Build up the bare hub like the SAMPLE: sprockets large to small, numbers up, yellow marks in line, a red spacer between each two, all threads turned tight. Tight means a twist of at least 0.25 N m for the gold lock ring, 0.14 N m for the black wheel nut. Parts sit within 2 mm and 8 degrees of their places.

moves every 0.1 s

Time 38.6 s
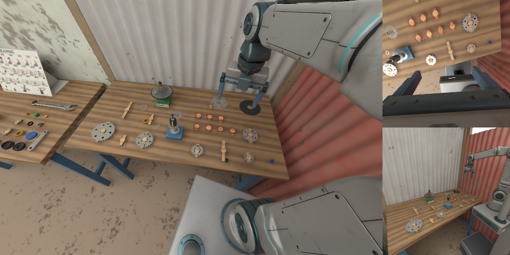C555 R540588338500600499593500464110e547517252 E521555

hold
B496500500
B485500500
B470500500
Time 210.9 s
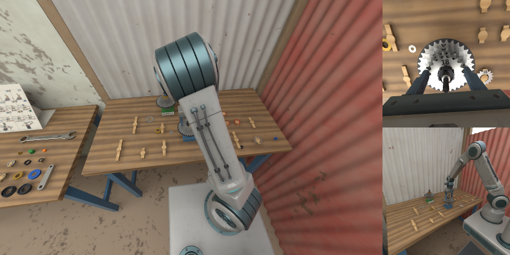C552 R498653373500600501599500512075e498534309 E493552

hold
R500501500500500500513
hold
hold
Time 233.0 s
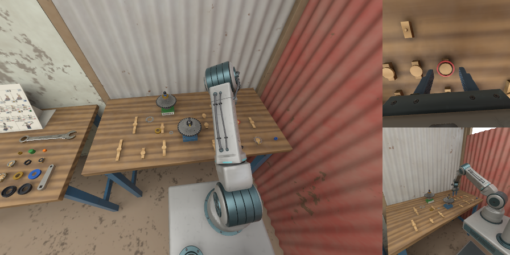C552 R558675417500600500599500513054e525568353 E493552

R499512501
R500508500
R500504500
hold
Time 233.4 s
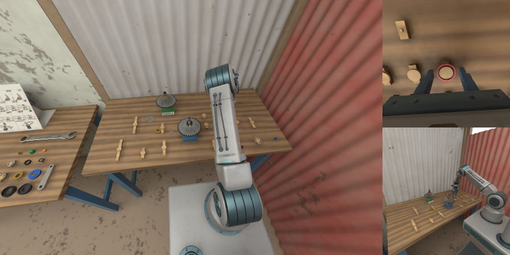C552 R558679418500600500599500512054e525570354 E493552

hold
hold
R500500499
R500499499501499500475
hold
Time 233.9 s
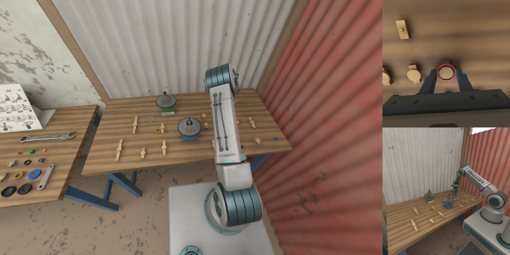C552 R558679417500600501599500513041e525570354 E493552

hold
hold
R500498500
R499486499
R498472499
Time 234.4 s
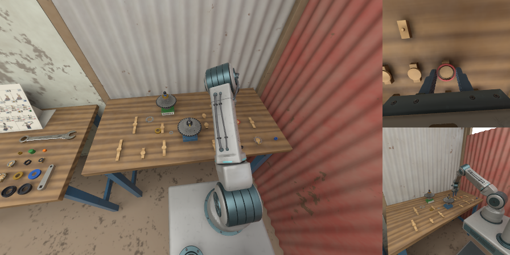C552 R558677417500600501599500513041e525568353 E493552

R494459495
R489452491500500499500
R482451486500500498500e480468475
R475454481
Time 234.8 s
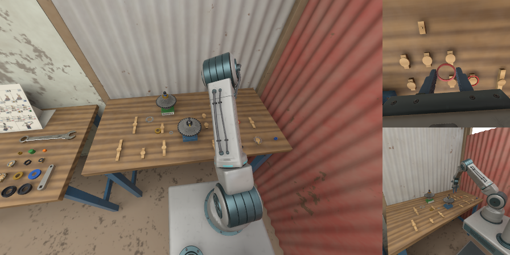C552 R554659414501600501599499512041e520556345 E493552

R469461476499500498500
R466465473
R462470471500500498500
R460474470
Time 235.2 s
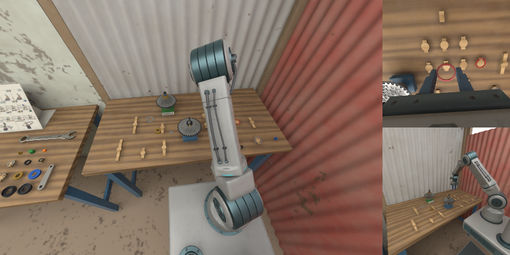C552 R540644403504600501599496512041e511543330 E493552

R458479469500500499500
R458482468499500499500
R457486467499500498500
R456489467e485485465
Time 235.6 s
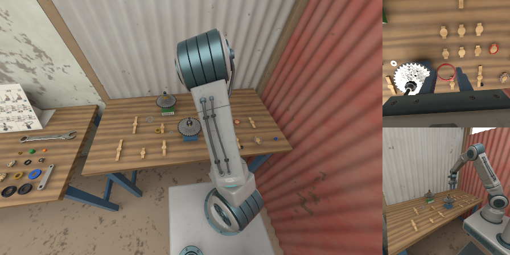C552 R522636390506600501599494512041e505534315 E493552

R456492467500500499500
R456496467500500499500
R458504468500500499500
R463512472500500499500
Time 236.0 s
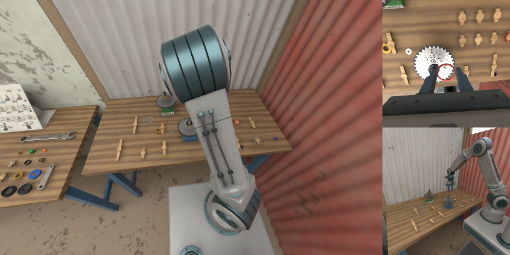C552 R504635377507600501599492512041e501530302 E493552

R477522483
R491529494
R500528500
R501520501
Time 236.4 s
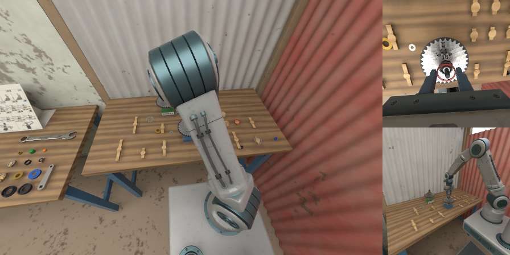C552 R498645372508600501599492512041e496532303 E493552

R500510500
hold
R500500500
hold
hold
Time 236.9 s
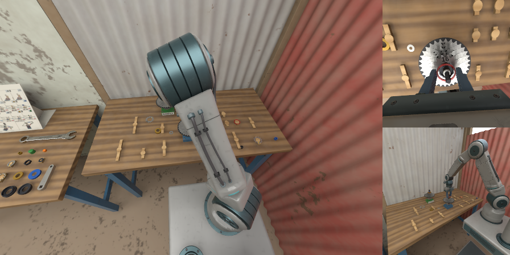C552 R498648372508600501599492512041e496533304 E493552

hold
R500501500500500498500
R500504500500500496500
R500504500500500496500
R502503501
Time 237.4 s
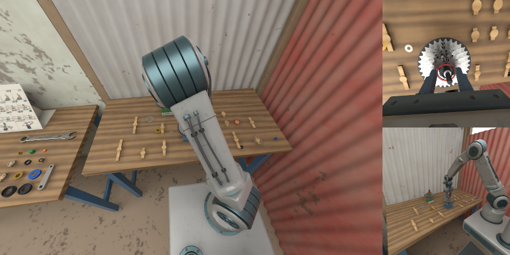C552 R498649372512599501598488512041e493534304 E493552

R504501500500500500500
R503501500500500502500
R502501500499500504500
R502502500499500506500
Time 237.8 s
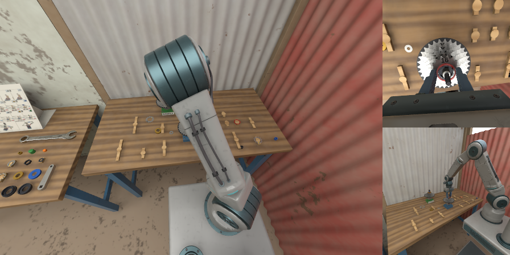C552 R499649372509600501599491512041e495534305 E493552

R501502500499500507500
R501501500499500506500
R501502500
R500504500500500501500
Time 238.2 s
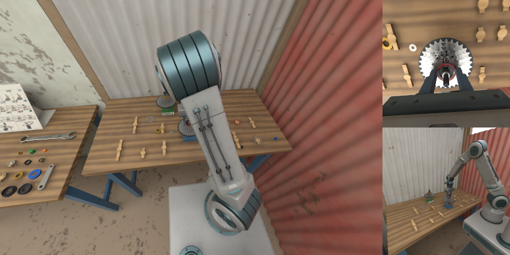C552 R498650372501600500599499513041e499533307 E493552

R500506500
hold
R500502500
hold
hold
R500500500
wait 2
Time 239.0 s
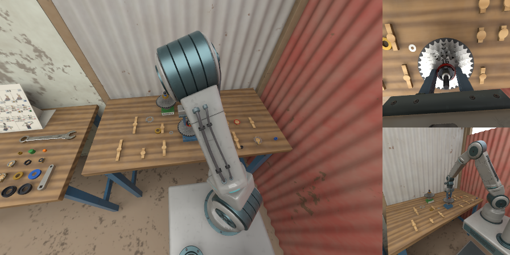C552 R498651372501600500599499513041e498533308 E493552

hold
R500500500500500500513
hold
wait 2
R500498500
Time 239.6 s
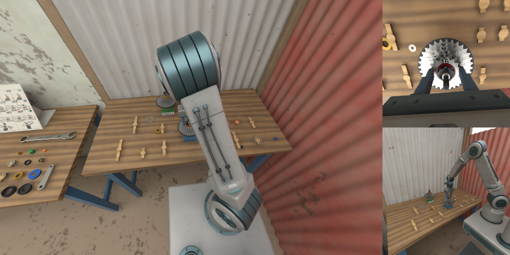C552 R498651372501600500599499513054e498533308 E493552

R500488500
R500475501500499500500
R497463502500495500500
R492459505500490500519
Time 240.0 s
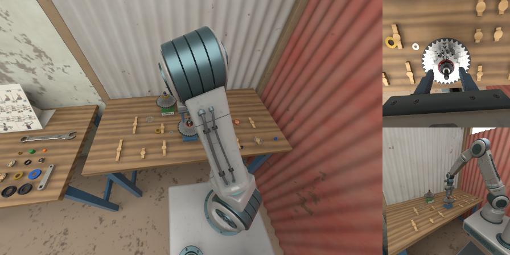C552 R498642373501600500599499515054e501530304 E493552

R482462509500485500500
R472469513500483500500
R465478517499482500500
R461485519499482500500
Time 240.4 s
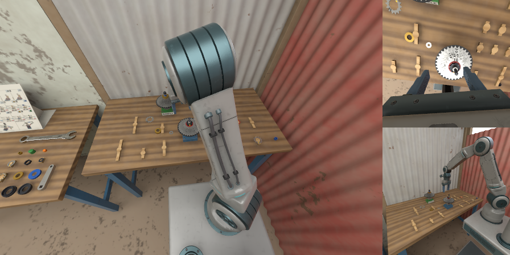C552 R488629378501600500593499538073e502529302 E493552

R460491521500482501500
R459495521500481501500
R458500520500481500500e478519518
R458505520500482500500e477521519
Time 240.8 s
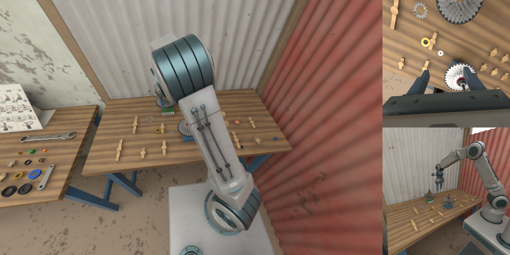C552 R471626387501600500579500561073e494535309 E493552

R458509520500482501500e479523521
R460512520500482501500
R462516520500482501500
R462520519501482501500
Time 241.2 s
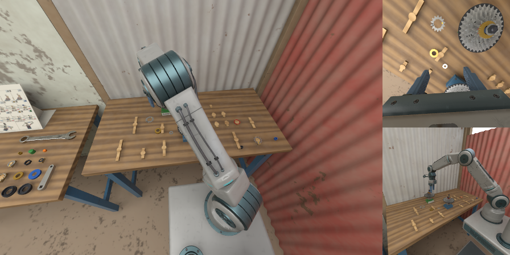C552 R454631395500600499561500580073e486546318 E493552

R464524518501482501500
R466527516500482500500
R469532515500482500500
R473535514500482501500
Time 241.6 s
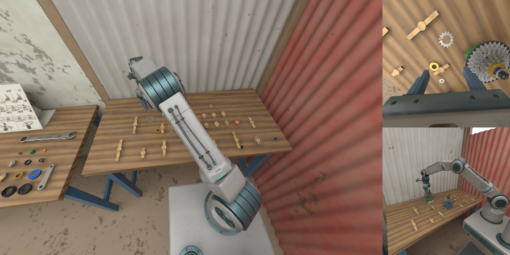C552 R440642402500600499538501593073e480561328 E493552

R477539512501482501500
R481541509501482501500
R485543507500482500500
R490541505500483500500
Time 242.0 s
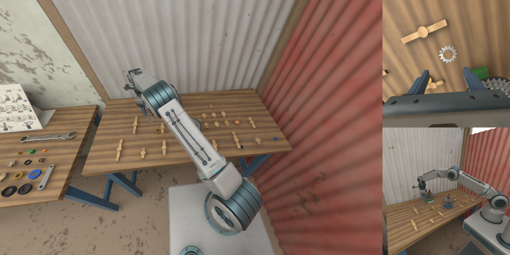C552 R431659406500600499512501599073e476575335 E493552

R494538503500486501500
R497531501501489501500
R499524500501492500500
R500517500500496500500
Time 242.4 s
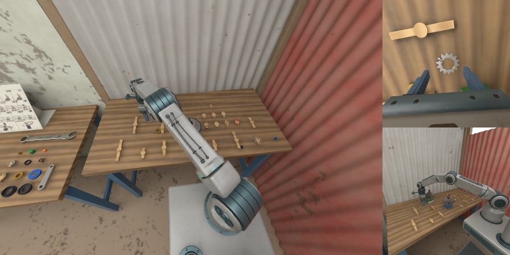C552 R429673407500600500495500600073e474584338 E493552

R500509500
hold
hold
hold
hold
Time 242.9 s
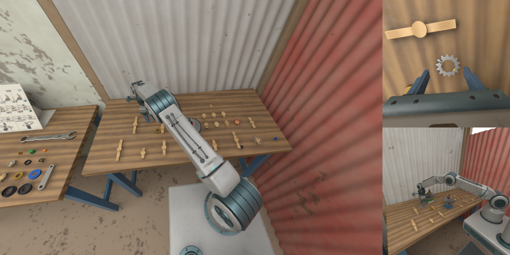C552 R429675407500600499494501600073e474585339 E493552

R500501501
R500503501500499500500
R500506501
R499506502501500499500
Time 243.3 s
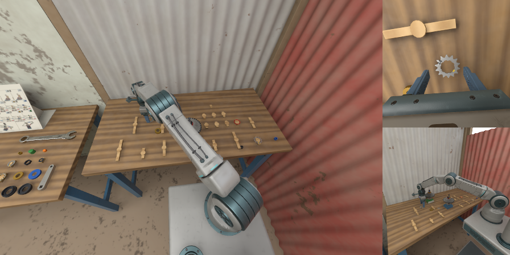C552 R429677408500600499493501600073e474586339 E493552

R499506502501500499500
R499505501
R500505501
R500506501
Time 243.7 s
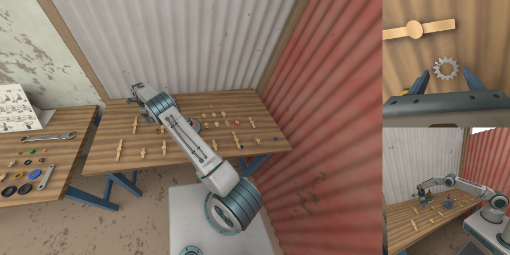C552 R429679408501600500493500600073e474588340 E493552

R500506500
R500506500
R500505500
R500505500
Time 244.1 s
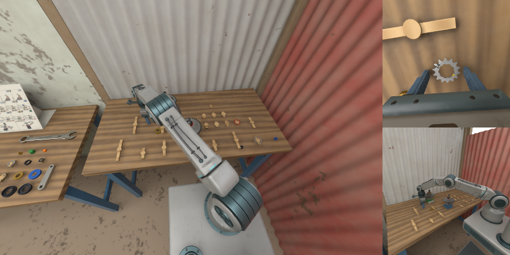C552 R429681408501600500493500600073e473590340 E493552

R500504500
R500503500
R500502500
R500503500
hold
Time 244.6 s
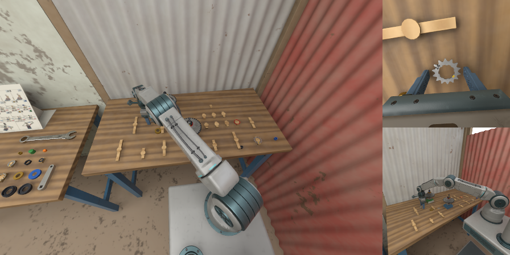C552 R429682408501600500493500600073e473591340 E493552

R500500500
hold
hold
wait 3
R500501500
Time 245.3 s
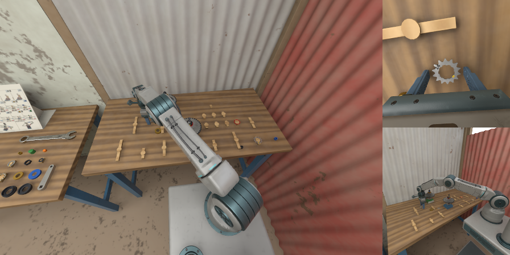C552 R429682408501600500493500600073e473591340 E493552

R499501501500500499474
hold
hold
hold
R501499500
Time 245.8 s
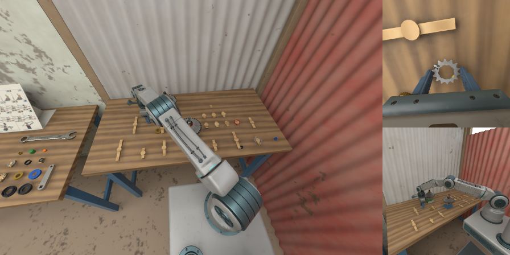C552 R429682409502600500493500600058e473592340 E493552

R501489499500504500500
R500477499500508500500
R501468499500513500500
R502466499500516500500
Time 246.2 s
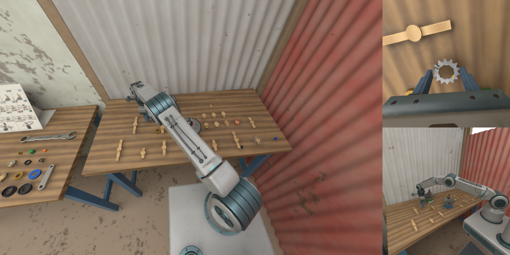C552 R429674408501600500504500600058e473587339 E493552

R504466498499518500500
R505467497499519501500
R507468496499519501500
R508467495499519500500
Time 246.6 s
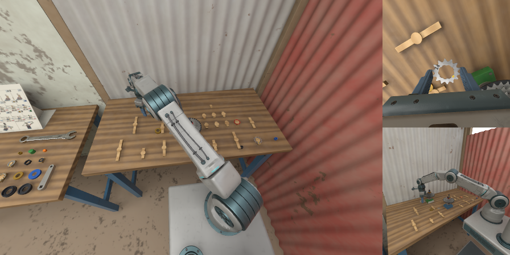C552 R431661407500600499530501595058e475578336 E493552

R510468494499519500500
R511469494499519500500
R514470493499519500500
R515471492499519500500
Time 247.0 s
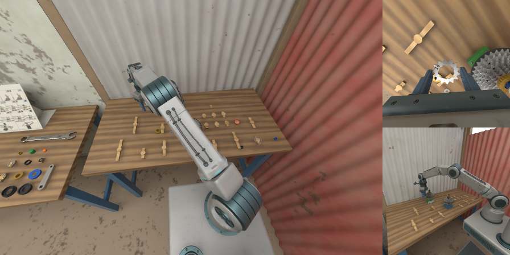C552 R435648404500600498555502583058e478567332 E493552

R517473491499519500500
R519474490499519501500
R520476490500518501500e508474482
R521477489500518500500
